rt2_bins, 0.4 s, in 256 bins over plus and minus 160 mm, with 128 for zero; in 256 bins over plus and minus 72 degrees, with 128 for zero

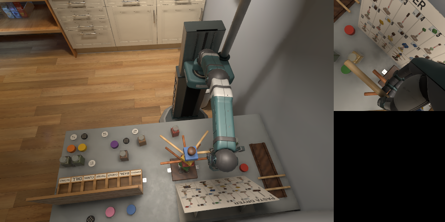R 613 -98 307, -79 4 -61, 61 4 -79, 7, tips 16 36 124, 21 58 125, 5 58 125. Base. Camera 843 -357 1115, -50 9 -86, 12 99 3

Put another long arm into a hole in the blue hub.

0 128 130 128 128 128 128 215 130 114 132 128 138 131 128 136 130 128 128 128
